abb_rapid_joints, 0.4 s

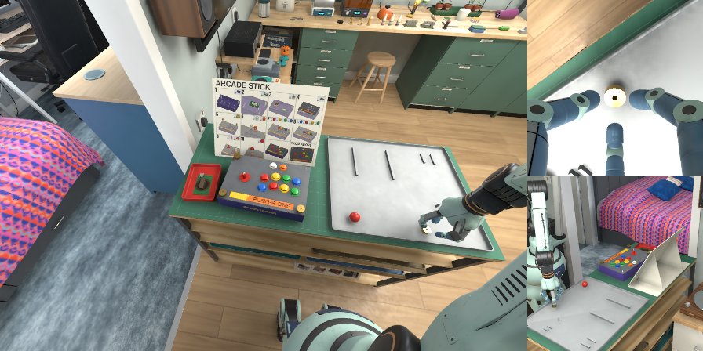R joints 39 29 112 9 34 -72, 341 -287 48, 0 0 -100, 90 44 0, 34, tips 0 -26 146, 22 12 146, -22 12 146. Torso joints 284. Base. Camera 42 220 673, 56 7 -83, 13 -99 0
MoveAbsJ [38.7,28.7,112.4,8.7,33.6,-72.1], vmax, fine, tool0;
g_MoveTo 34.4;
Set_thumb [0.0,-25.5,146.4];
Set_index [21.9,11.8,146.1];
Set_middle [-21.9,12.4,146.4];
Set_torso [284.1];
Set_base [0.0,0.0,0.0];

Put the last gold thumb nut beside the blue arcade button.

MoveAbsJ [38.3,31.2,113.0,8.9,30.2,-80.2], vmax, fine, tool0;
g_MoveTo 32.7;
Set_thumb [0.0,-23.0,146.4];
Set_index [20.0,11.4,146.1];
Set_middle [-20.0,11.4,146.4];
